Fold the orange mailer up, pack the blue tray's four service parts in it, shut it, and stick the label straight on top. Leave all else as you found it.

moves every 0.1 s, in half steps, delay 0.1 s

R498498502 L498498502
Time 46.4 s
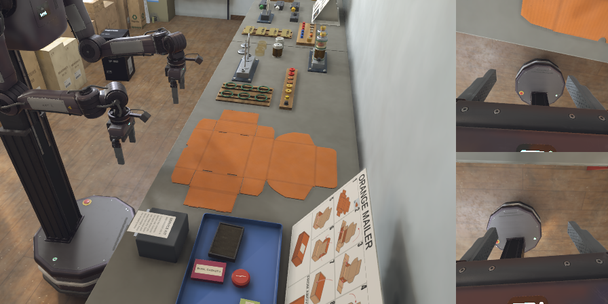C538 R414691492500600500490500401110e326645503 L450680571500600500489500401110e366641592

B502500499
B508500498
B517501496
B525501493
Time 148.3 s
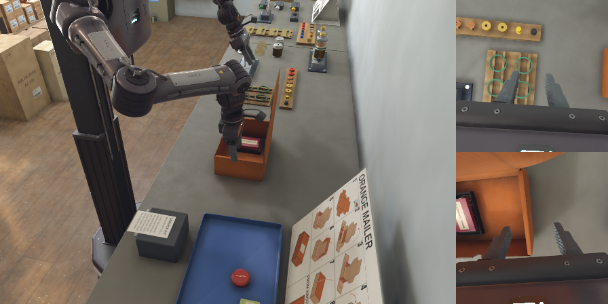C538 R505682477510599505480507402065e444598430 L525662612549586489478500402040e441571667

R484500375497456504500e462468463
R496500387496444501500e478468476
R503500403496438501500e490474486
R506500410494436501500
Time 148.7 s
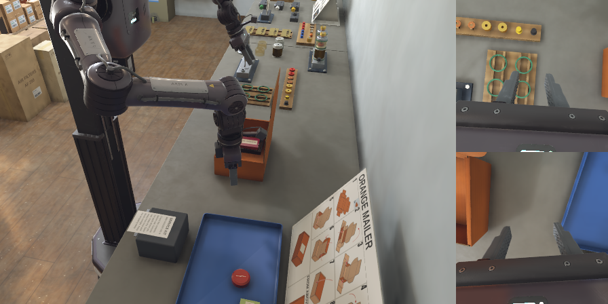C538 R503682448506600506521504402065e433590420 L525662611549587489478500402040e441571667

R504498411494434501500
R502498413496434501500
R503500413496434501500
R506500412494434501500
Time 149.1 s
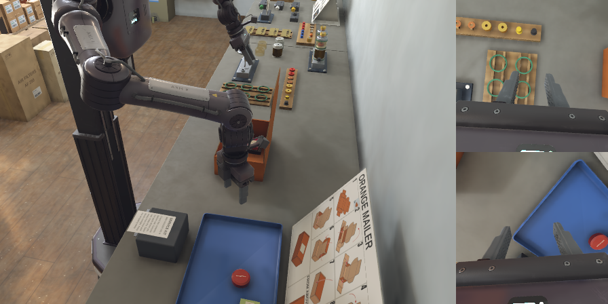C538 R504682431502600504560502420065e433588419 L525662612549586489478500402040e441571667

R506502412494434501500
R505506414494436501500
R504526421496440499500
R504566436496452499500
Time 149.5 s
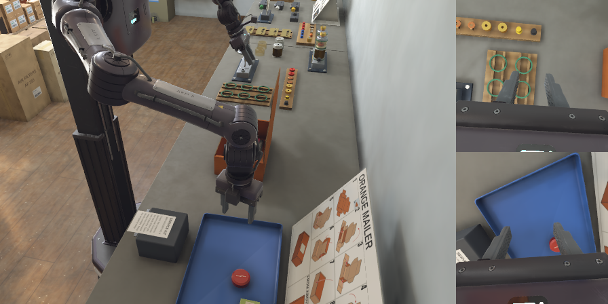C538 R506684412500600501591500458065e437585421 L525662611549586489478500402040e441571667

R500582457496468499500
R499548482498484500500
hold
hold
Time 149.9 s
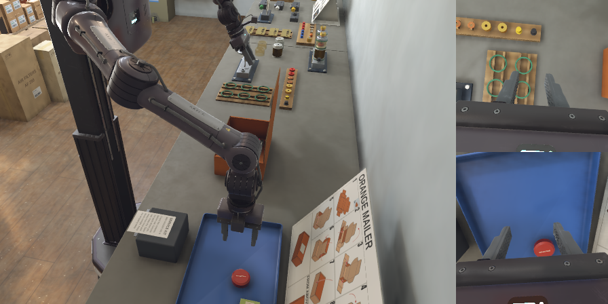C538 R507696404500600500598500478065e445591428 L526662611549587489478500402040e440571667

hold
hold
hold
R497502504
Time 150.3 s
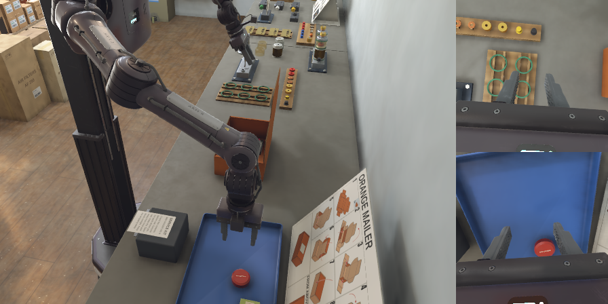C538 R506696404500600500597500478065e445591428 L525662611549586489478500402040e440571667

R497502506
hold
hold
hold
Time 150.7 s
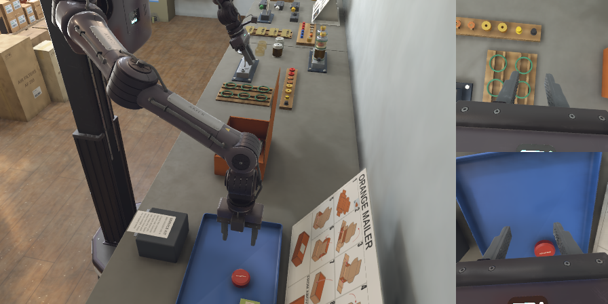C538 R506697404500600500597500478065e445592428 L525662611549587489478500402040e440571667

B501495499
B504485500
B508472501
B512460501
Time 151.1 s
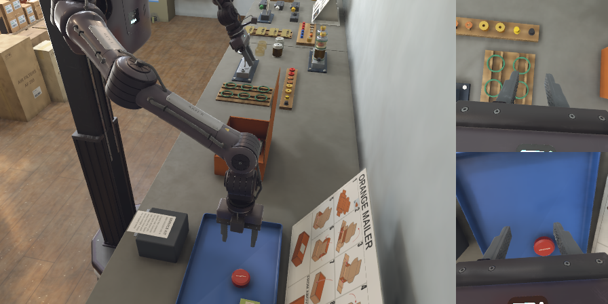C538 R507696401500600499597500478065e445592425 L525663609549586489479499402040e441571664

B515451500
R497504491 B516447500
B516447501
B515451501
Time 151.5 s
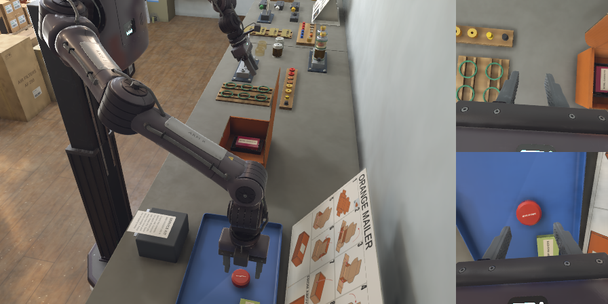C538 R508697373500600500597500478065e447592398 L527662580549587489478500402040e443571637

B512458501
B509467501
B506479501
B503492500
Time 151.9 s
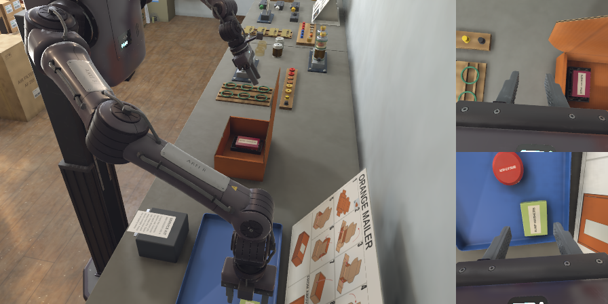C538 R510697359500600500598500478065e447591383 L528662566549587490479500402040e442571623

hold
hold
hold
hold
